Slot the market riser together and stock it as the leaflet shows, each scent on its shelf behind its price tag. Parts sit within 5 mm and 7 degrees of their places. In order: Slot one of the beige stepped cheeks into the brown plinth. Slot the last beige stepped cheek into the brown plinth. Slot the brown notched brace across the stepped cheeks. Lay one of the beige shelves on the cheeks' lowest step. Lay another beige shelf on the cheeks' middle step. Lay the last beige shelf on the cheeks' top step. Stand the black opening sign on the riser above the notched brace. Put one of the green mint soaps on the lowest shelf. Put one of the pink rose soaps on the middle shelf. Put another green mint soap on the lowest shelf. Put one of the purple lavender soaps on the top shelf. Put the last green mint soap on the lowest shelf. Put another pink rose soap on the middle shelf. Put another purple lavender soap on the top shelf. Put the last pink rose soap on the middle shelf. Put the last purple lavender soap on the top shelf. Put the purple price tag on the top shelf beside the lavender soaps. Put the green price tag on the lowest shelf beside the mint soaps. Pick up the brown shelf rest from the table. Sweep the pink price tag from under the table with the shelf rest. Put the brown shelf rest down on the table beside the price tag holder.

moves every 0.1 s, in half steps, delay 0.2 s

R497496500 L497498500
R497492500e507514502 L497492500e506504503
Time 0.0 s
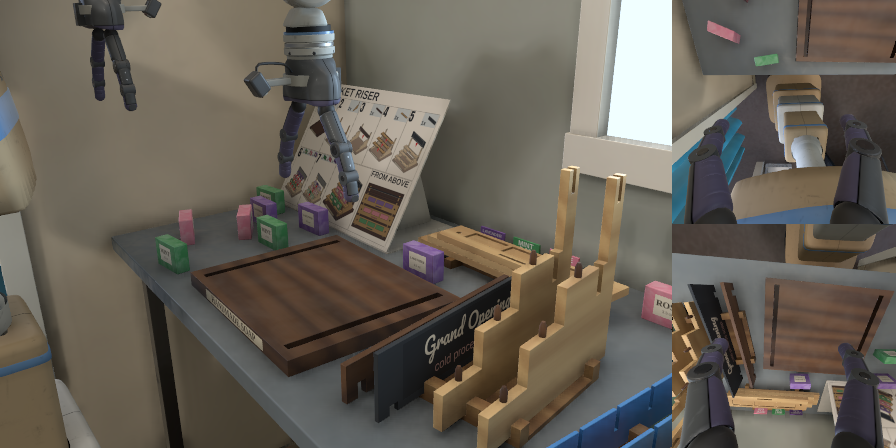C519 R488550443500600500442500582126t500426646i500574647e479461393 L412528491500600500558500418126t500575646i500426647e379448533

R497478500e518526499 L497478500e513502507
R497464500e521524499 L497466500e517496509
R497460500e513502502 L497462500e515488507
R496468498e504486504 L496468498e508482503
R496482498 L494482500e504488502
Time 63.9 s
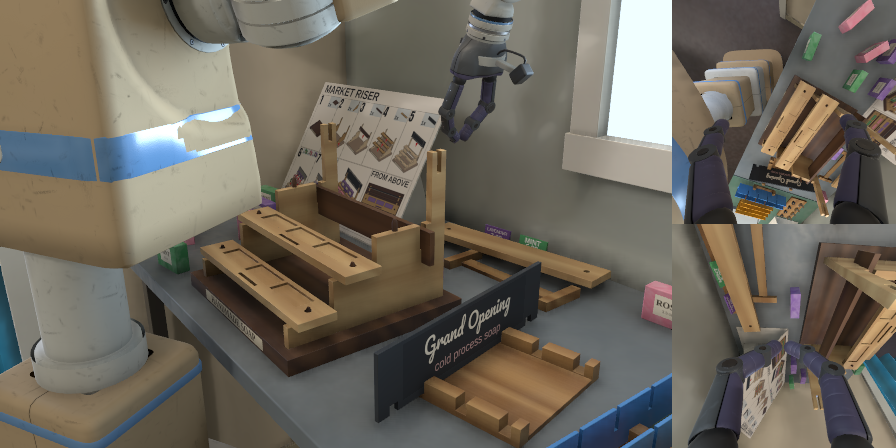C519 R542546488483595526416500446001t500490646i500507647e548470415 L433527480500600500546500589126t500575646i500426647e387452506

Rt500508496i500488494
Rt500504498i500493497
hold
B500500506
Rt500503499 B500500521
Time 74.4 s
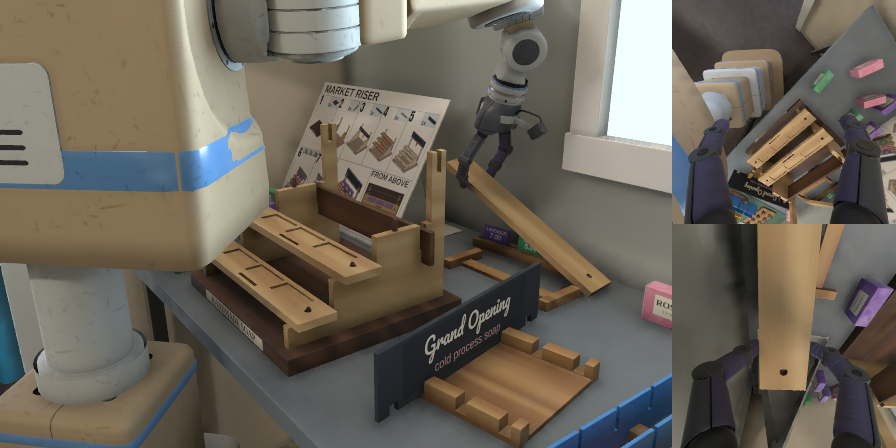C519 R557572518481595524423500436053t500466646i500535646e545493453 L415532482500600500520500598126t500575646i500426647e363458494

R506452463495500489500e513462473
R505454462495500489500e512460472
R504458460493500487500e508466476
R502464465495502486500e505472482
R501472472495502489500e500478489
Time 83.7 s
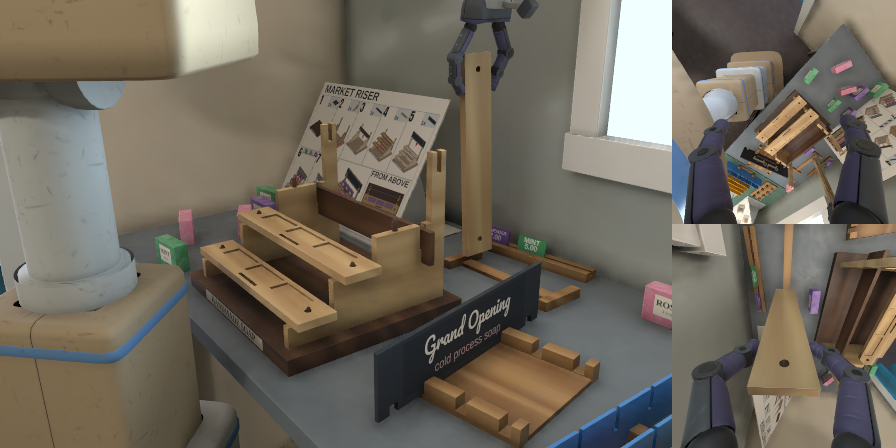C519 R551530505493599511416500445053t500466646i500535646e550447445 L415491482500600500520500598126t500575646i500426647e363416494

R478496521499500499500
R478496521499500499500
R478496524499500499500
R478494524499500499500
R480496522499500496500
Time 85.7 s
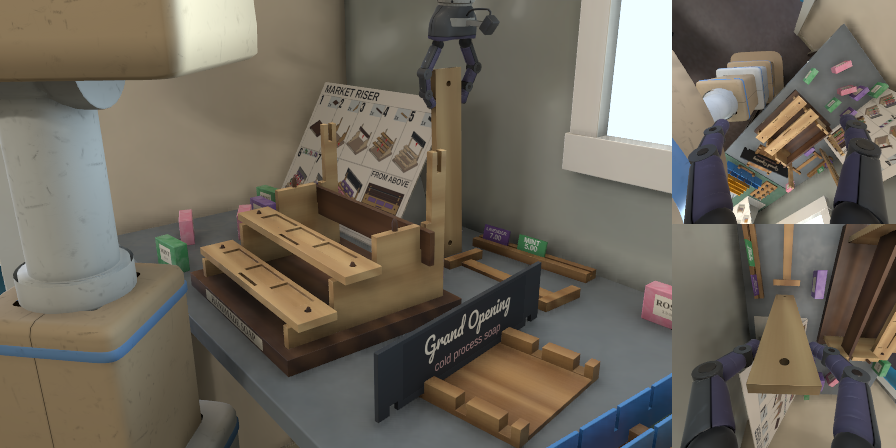C519 R542537517495600508416501445053t500466646i500535646e538451460 L415491482500600500520500598126t500575646i500426647e363416493

R521502458e520494475
R524504455
R526508450
R528512448497500500500
R528514448496500498500
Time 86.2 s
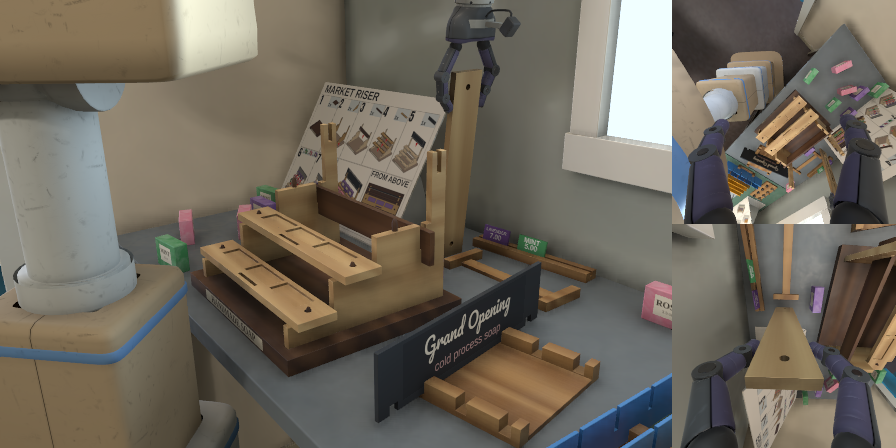C519 R549538508496600508416501445053t500466646i500535646e546450451 L415491482500600500520500598126t500575646i500426647e363416493

R526518450496500498500
R525520451496500498500
R526524452494500497500
R526524452
R525524454497500497500
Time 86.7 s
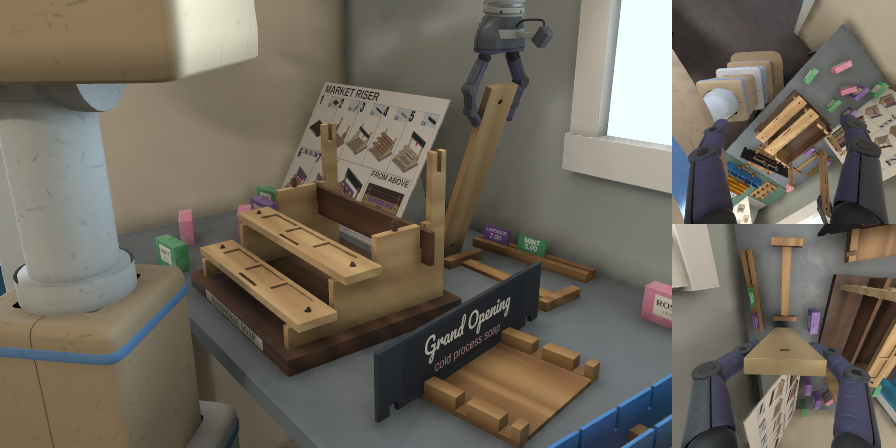C519 R557542495496600506416500445053t500466646i500535646e553451441 L415491482500600500520500598126t500575646i500426647e363416493

R524526455496500496500
R523528458496500496500
R523530458497500497500
R521532461497500497500
R519534462
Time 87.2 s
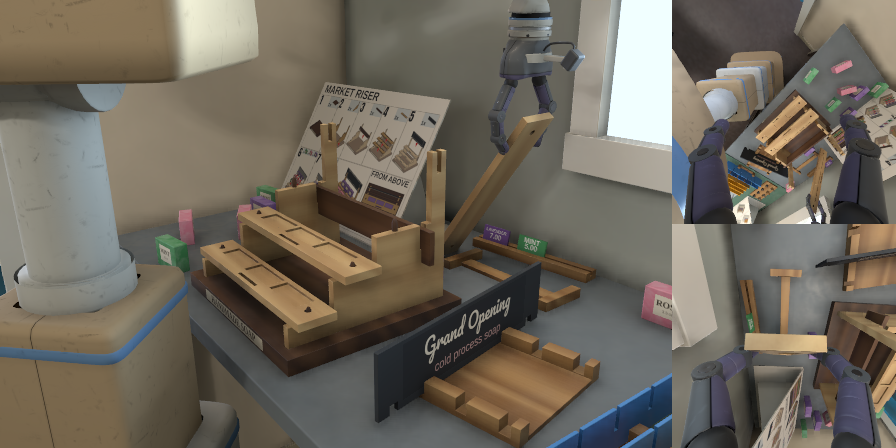C519 R565551483499600502416500445053t500465646i500535646e557455434 L415491482500600500520500598126t500575646i500426647e363416493

R521536464499500499500
R521538464
R518540466
R516542468
R515542469
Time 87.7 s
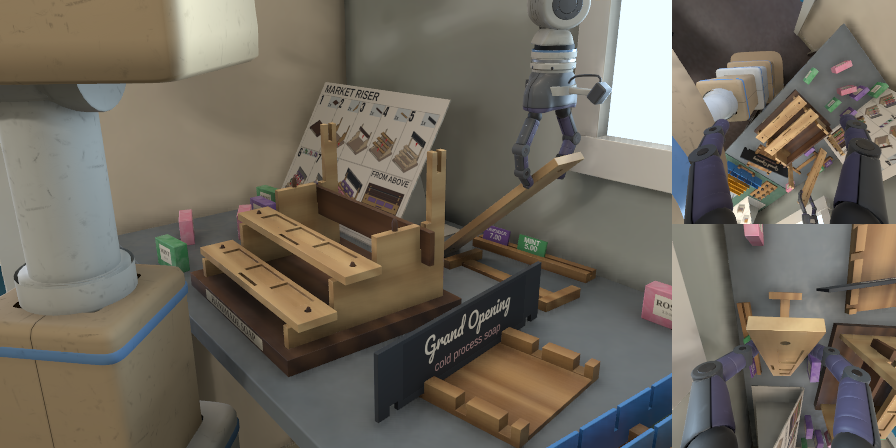C519 R571561473500600500416500445053t500465646i500535646e558460429 L415491482500600500520500598126t500575646i500426647e363416493

R515544472
R512544475
R510542479
R509540480
R506538483
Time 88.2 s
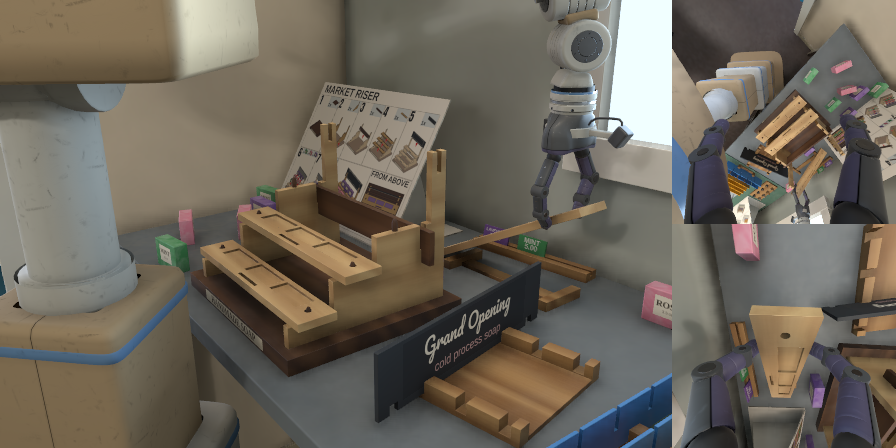C519 R576574466500600500416500445053t500465646i500535646e558467428 L415491482500600500520500598126t500575646i500426647e363416493

R505536485
R505534487
R504532490
R502530490
R500528492
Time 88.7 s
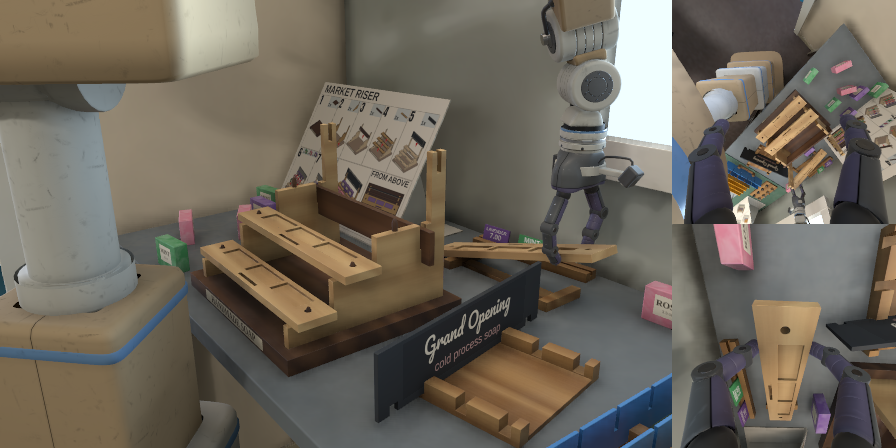C519 R579586462500600500416500445053t500465646i500535646e556474430 L415491482500600500520500598126t500575646i500426647e363416493

R500526494
R500524497
R499522496
R499518496
R497516497
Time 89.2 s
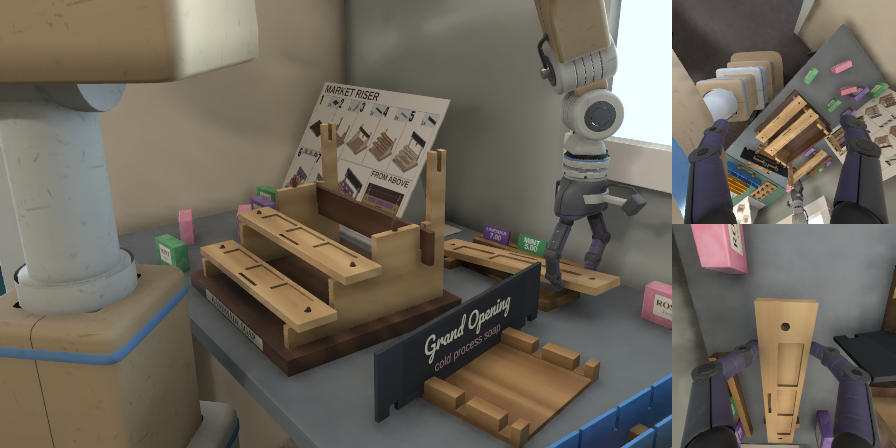C519 R580595460500600500416500445053t500465646i500535646e552482433 L415491482500600500520500598126t500575646i500426647e363416493

R497514497
R497510497
R497504497
hold
hold
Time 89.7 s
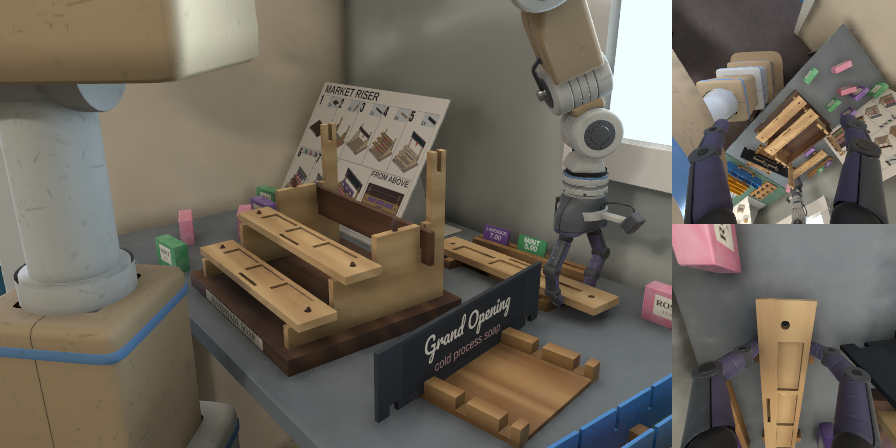C519 R580601460500600500416500445053t500465646i500535646e549488434 L415491482500600500520500598126t500575646i500426647e363416493

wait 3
R499496496
hold
R497494497t500511498i500482495
hold
hold
Rt500506499i500491498
R499494499t500501500i500500501
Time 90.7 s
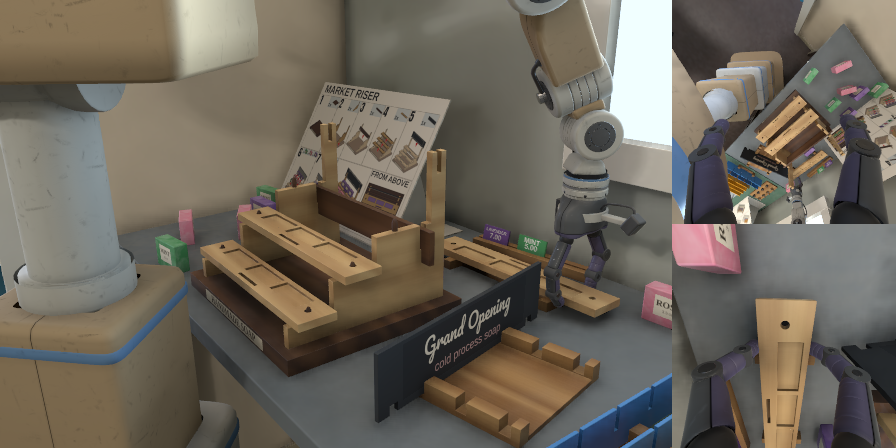C519 R580601460500600500416500445053t500465646i500534646e548489434 L415491482500600500520500598126t500575646i500426647e363416493

Rt500498500i500502501
Rt500496500i500504501
Rt500492500i500507500
R496490498t500492500i500507500
R496476498t500495500i500505500
R494464500i500502500
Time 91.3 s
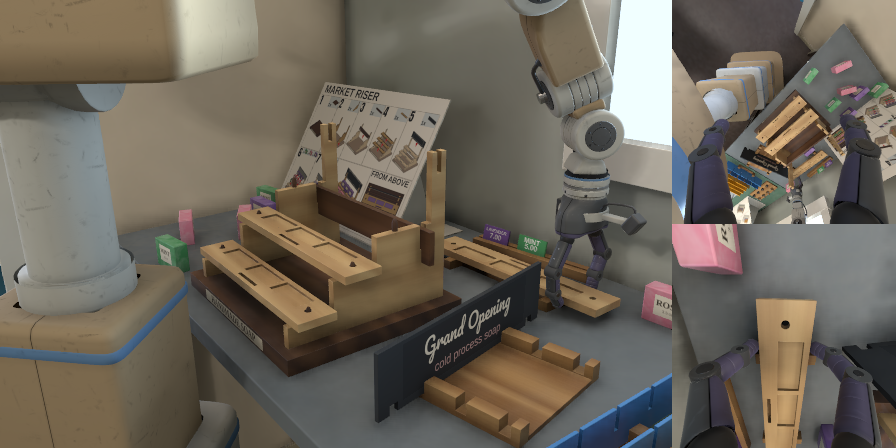C519 R580601460500600500416500445061t500461646i500539647e548489435 L415491482500600500520500598126t500575646i500426647e363416493

R484466515
R471476536
R459484553
R453492561
R451496567
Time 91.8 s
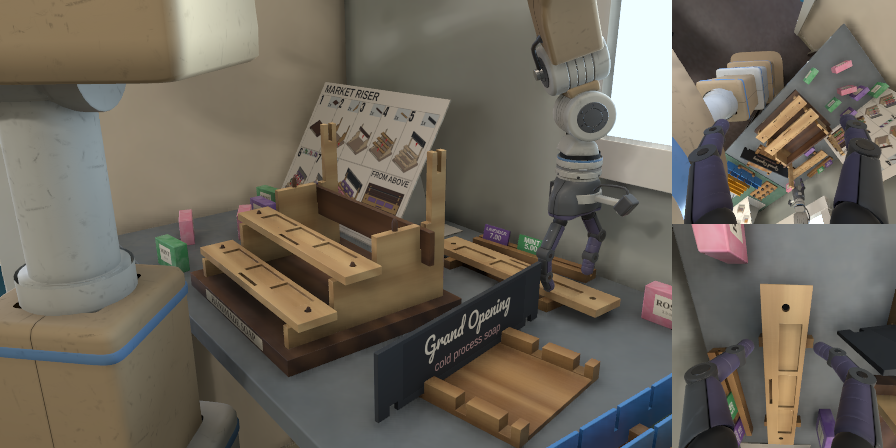C519 R578595464500600501416501445070t500456646i500543647e551482435 L415491481500600500520500598126t500575646i500426647e363416493

R453498564500498500500
R464502546
R474506531
R486504514
hold
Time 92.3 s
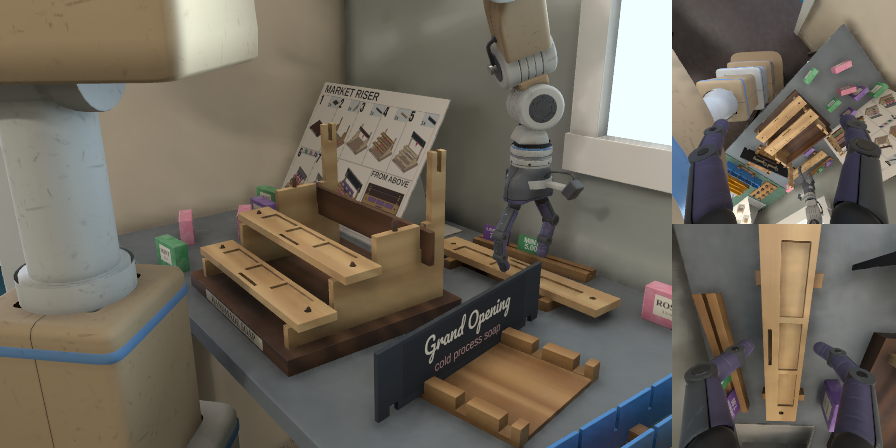C519 R566595481500600500417500445070t500456646i500543647e543485446 L415491482500600500520500598126t500575646i500426647e363416493

hold
hold
R499510496t500505500i500495500
R499522496e450546515
R496520496t500505500e449546513
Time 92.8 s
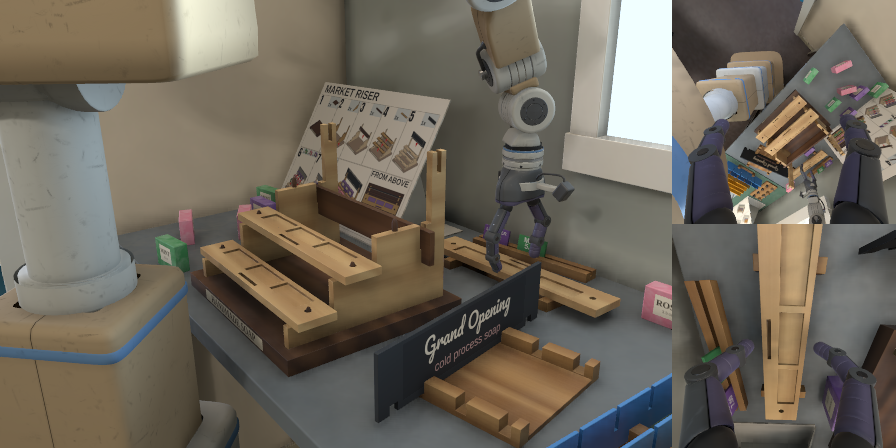C519 R565596483500600500417500445070t500456646i500543647e540487448 L415491482500600500520500598126t500575646i500426647e363416493

R494510497t500505500i500495500e465534506
R494504497t500505500i500495500e480520502
Rt500505500i500495500e491506503
Rt500505500i500499500
Rt500504499i500494499
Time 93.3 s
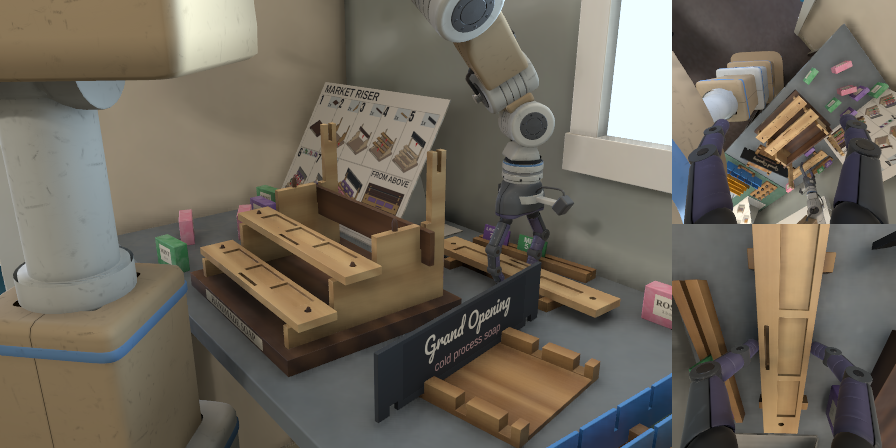C519 R565601483500600500417500444057t500463646i500537647e531496450 L415491482500600500520500598126t500575646i500426647e363416494

Rt500510498i500484497
R497492494t500515496i500474493
R497474494t500516496i500474493
R493450496500498500500t500518496i500473493
R485420495499486501500
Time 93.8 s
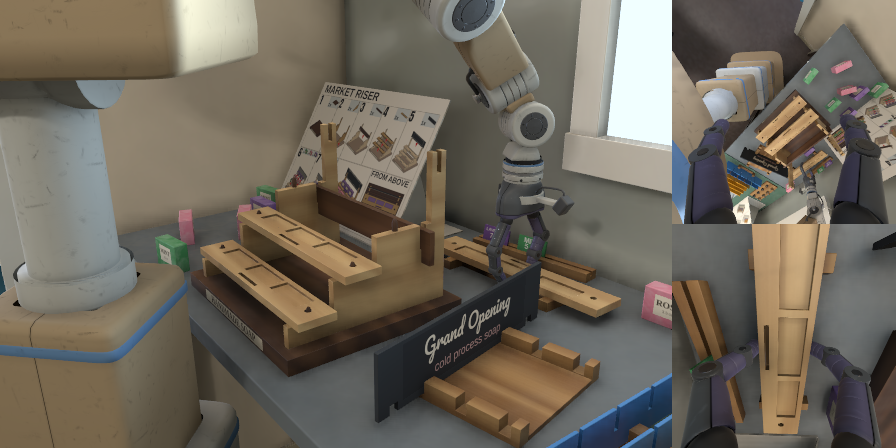C519 R565601483500600500417500445052t500466646i500535646e531496450 L415491482500600500520500598126t500575646i500426647e363416494

R473396495499472501500
R460390496500456500500
R449400496500440500500
R444420496497434500500
R442434497496432501500
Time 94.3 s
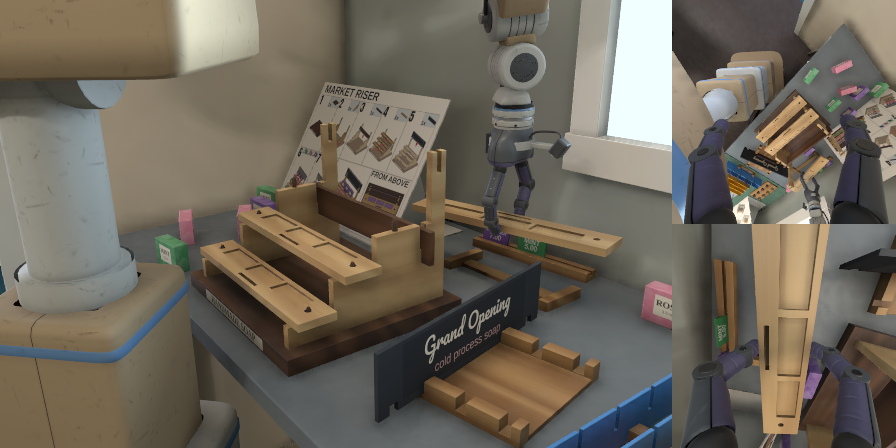C519 R559578483501600501433502425052t500466646i500535646e550474441 L415491481500600500520500598126t500575646i500426647e363416494

R444446496497430503500
R444454496499430501500
R444458496499432501500
R444458496499432501500
R444458496499432501500
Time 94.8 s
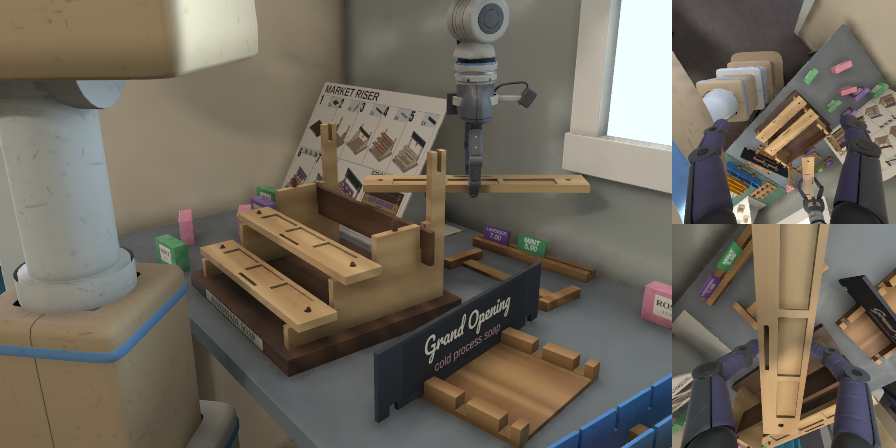C519 R545563483501600501492501400052t500466646i500535646e554463439 L415491482500600500520500598126t500575646i500426647e363416494

R442458497499432501500
R445458497499432499500
R445458497500432500500
R442458497499432501500e483474525
R445460497499434501500e480470528
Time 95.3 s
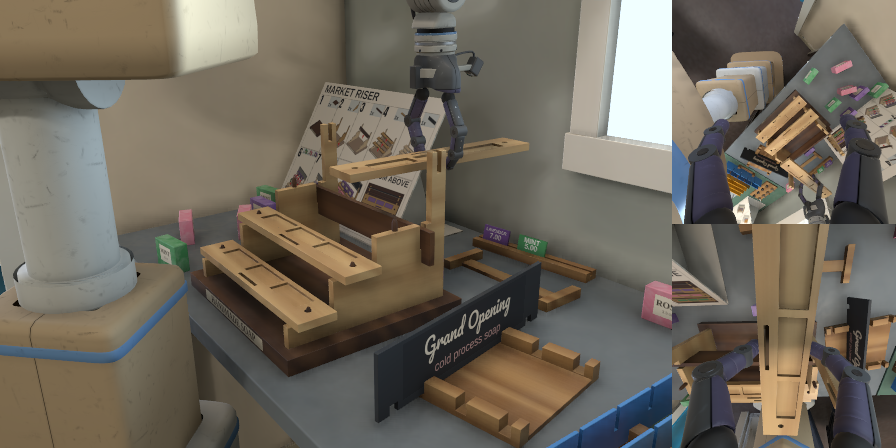C519 R530552483501600501555500416052t500466646i500535646e553457441 L415491482500600500520500598126t500575646i500426647e363416494

R445460497500434500500e481468526
R445458497500434500500
R445458497499432501500
R445464497497432500500
R443468499500432500500
